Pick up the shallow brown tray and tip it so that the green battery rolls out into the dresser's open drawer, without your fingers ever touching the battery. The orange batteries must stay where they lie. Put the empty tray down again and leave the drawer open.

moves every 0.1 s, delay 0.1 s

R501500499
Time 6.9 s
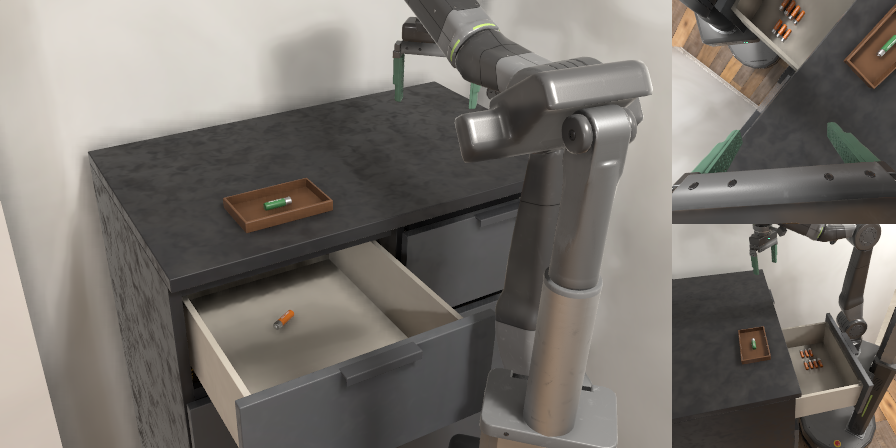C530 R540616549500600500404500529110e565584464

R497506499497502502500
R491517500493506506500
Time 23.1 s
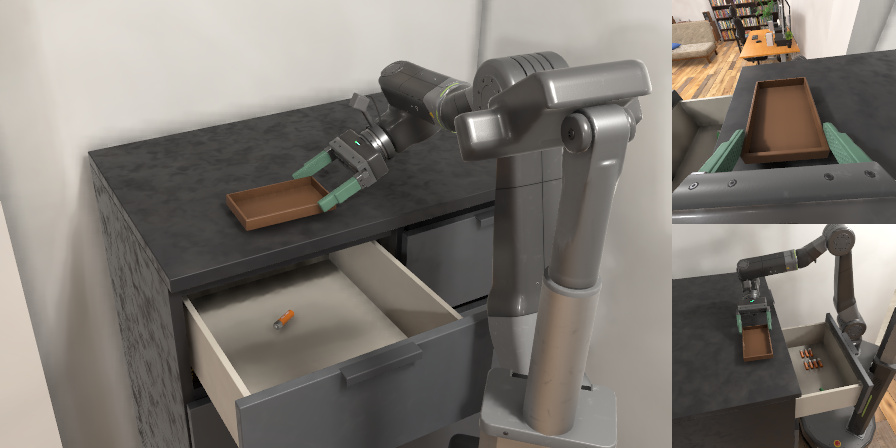C530 R487656543419544462457500590099e559589484

R501504498500500500500
hold
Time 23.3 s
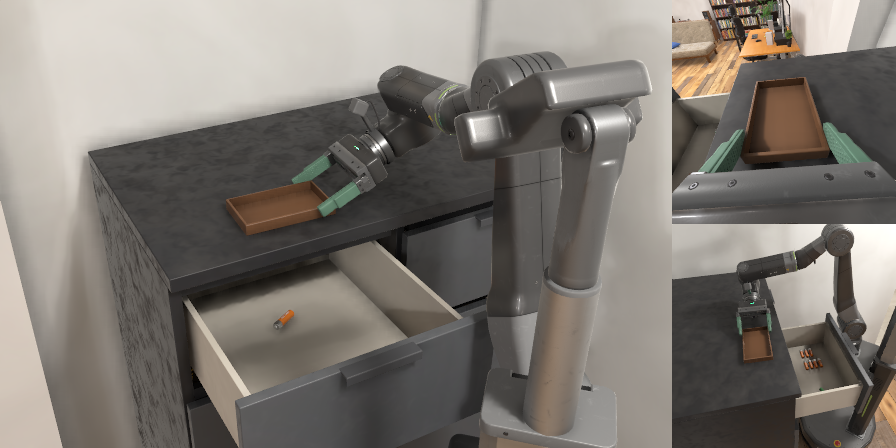C530 R487657543419544462457500590099e558589484

hold
R501499499
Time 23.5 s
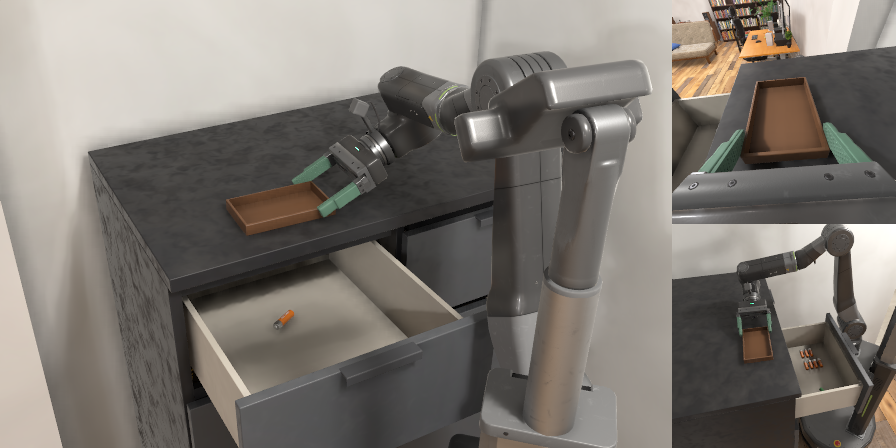C530 R487657543419544462457500590099e558589484

hold
hold
hold
R501499499500500500510
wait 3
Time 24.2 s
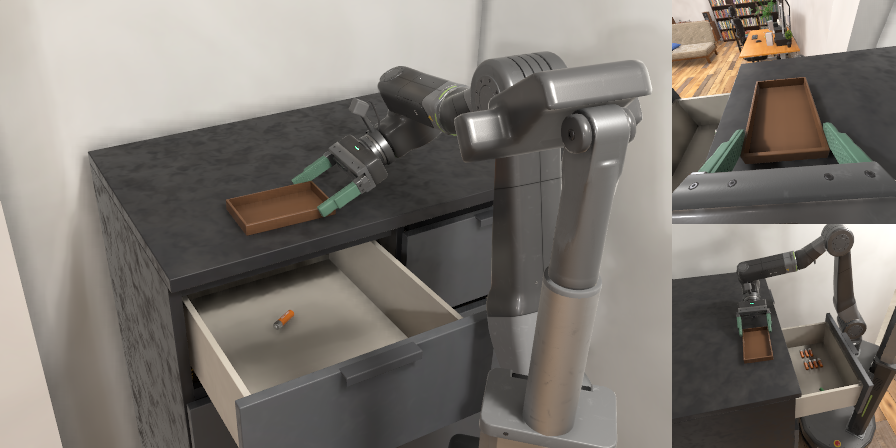C530 R487657543419544462457500590105e558589484

hold
hold
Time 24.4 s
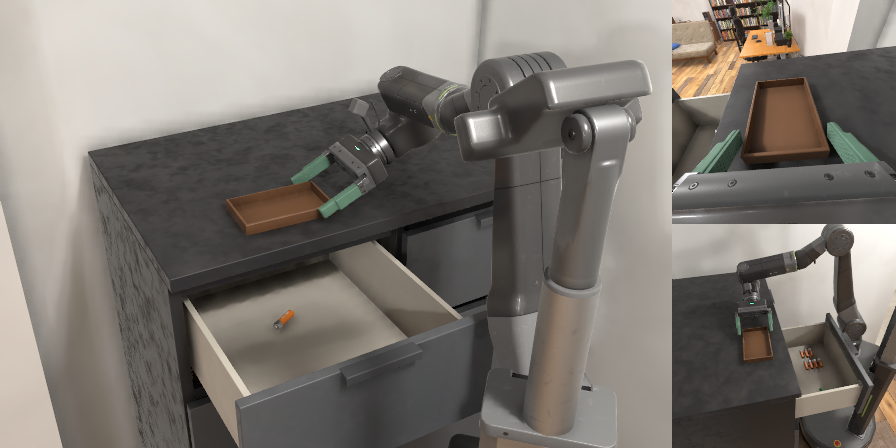C530 R487657543419544462457500590109e558589484

R502494499
R506481500
R512469497
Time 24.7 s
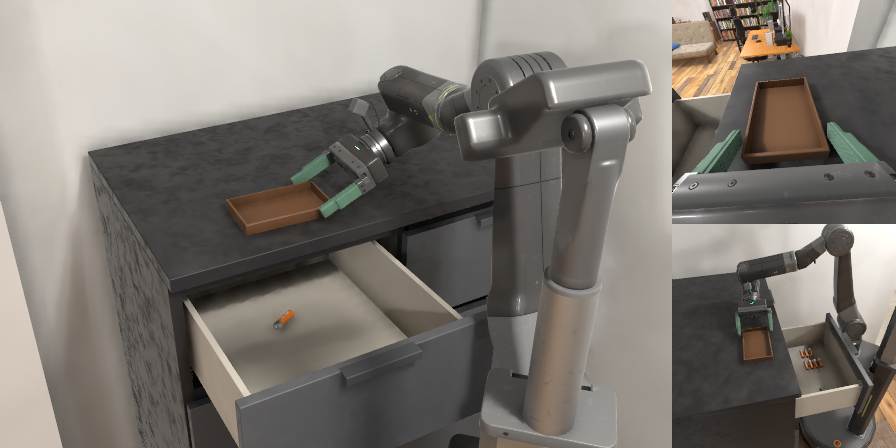C530 R487655543419544462457500590109e559588483

R519463489
R524464479
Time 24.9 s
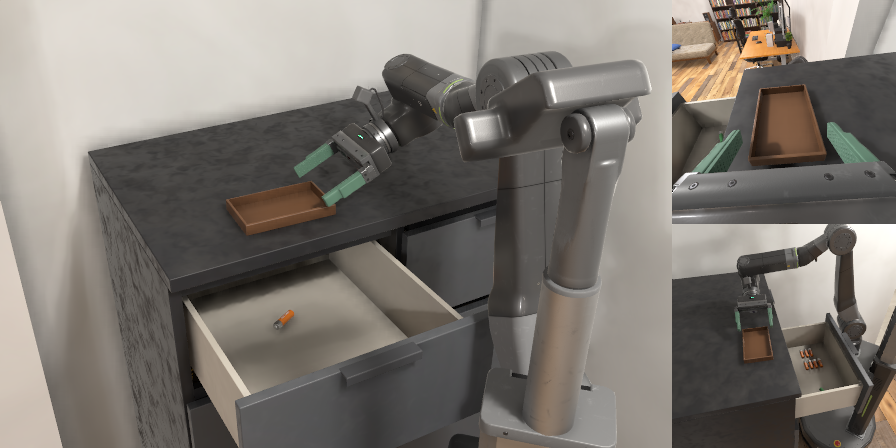C530 R490647543419544462457500590109e562587478

R526474470
R524484467
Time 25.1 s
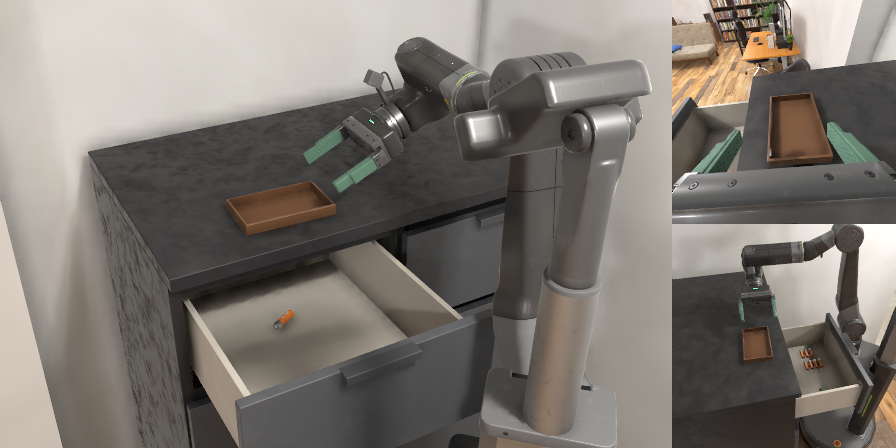C530 R495640537419544462458500591109e565585470

R520491471
R514496478
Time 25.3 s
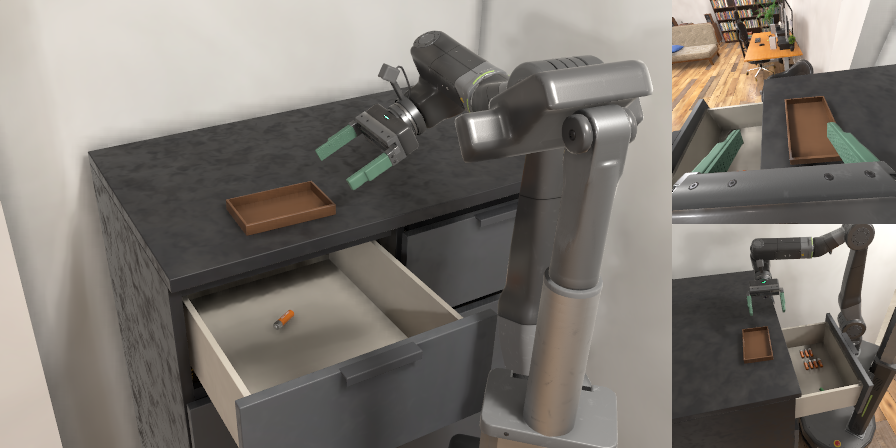C530 R500637530418544462458500591109e568584463

R507499489
hold
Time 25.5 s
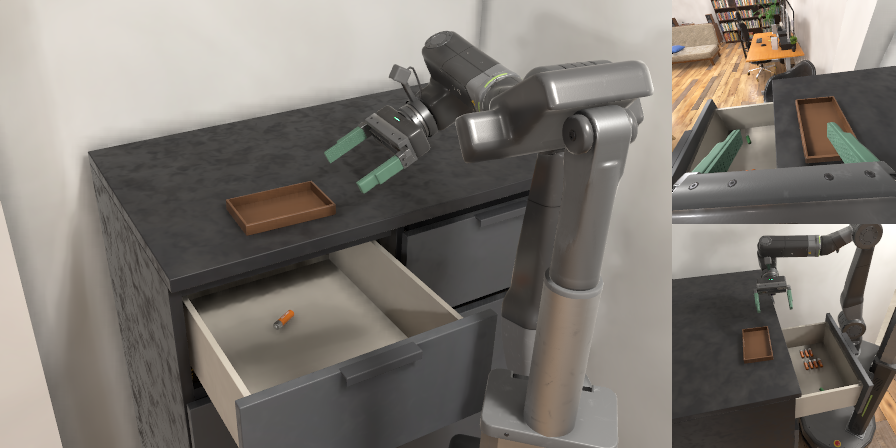C530 R503637526419544462458500591109e568584460

hold
hold
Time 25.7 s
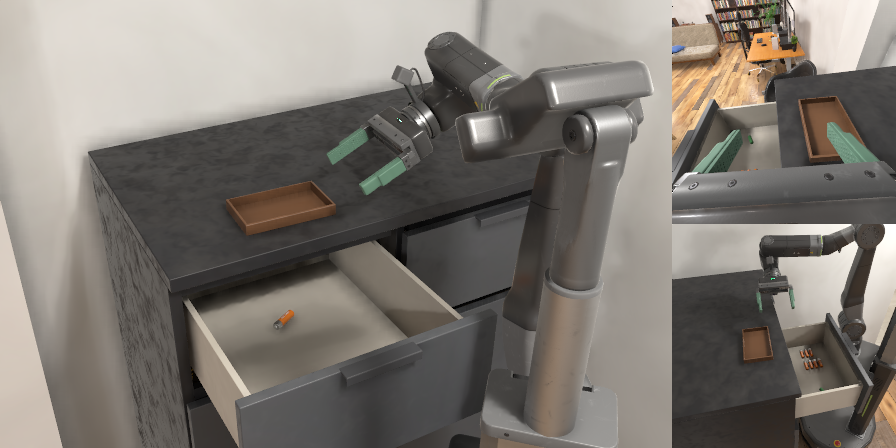C530 R503637526419544462458500591109e568584460

hold
hold
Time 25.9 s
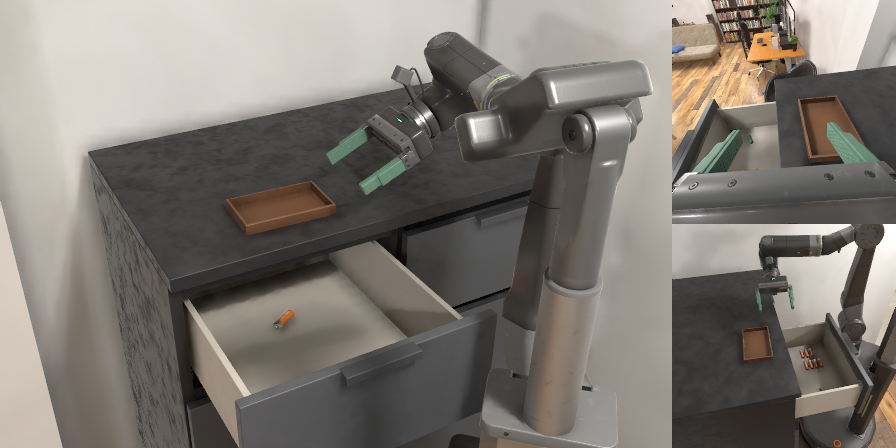C530 R503637526419544462457500590109e568584460

hold
hold
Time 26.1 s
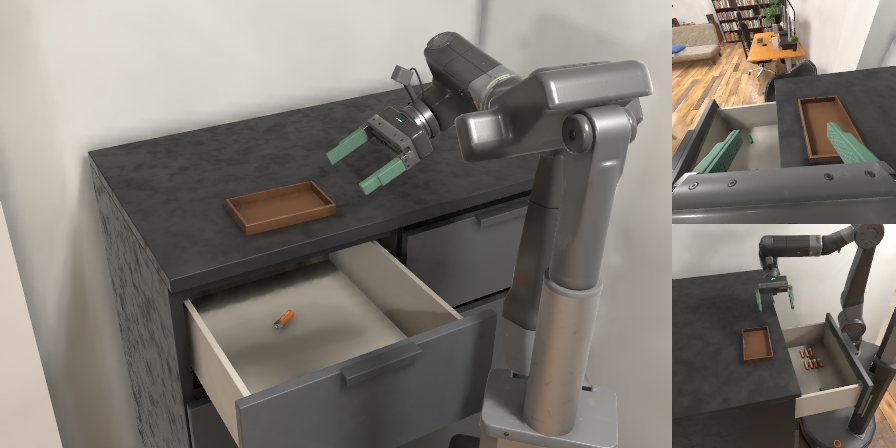C530 R503637526419544462457500590109e568584460

hold
hold
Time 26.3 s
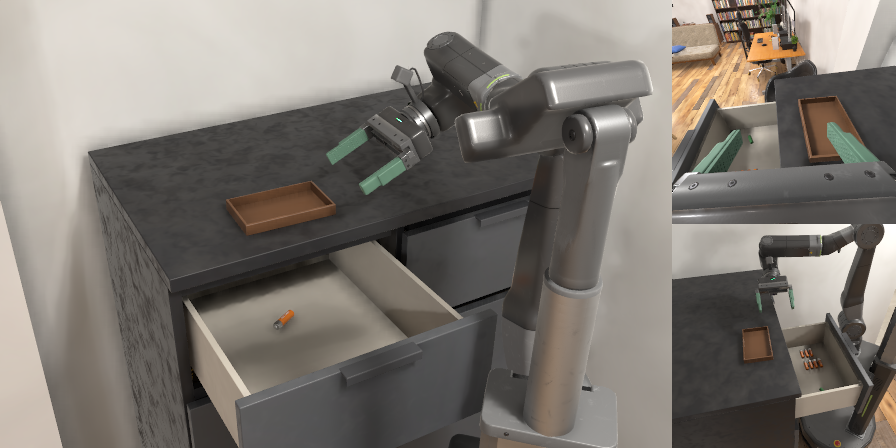C530 R503637526419544462457500590109e568584460

hold
hold
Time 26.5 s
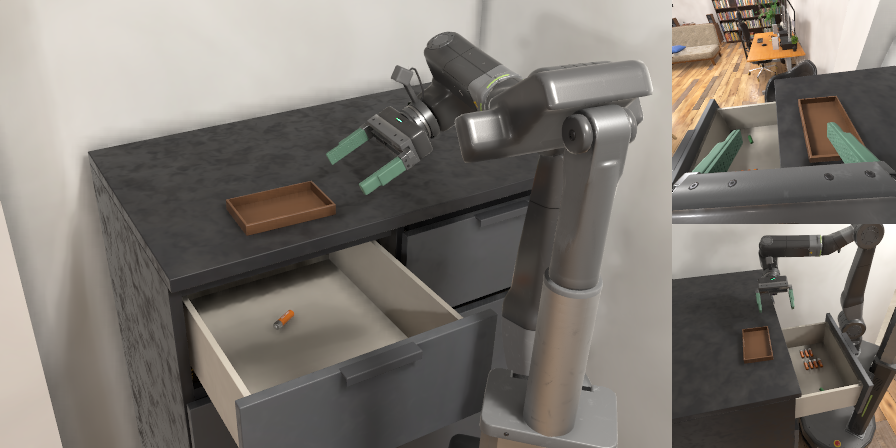C530 R503637526419544462457500590109e568584460

done
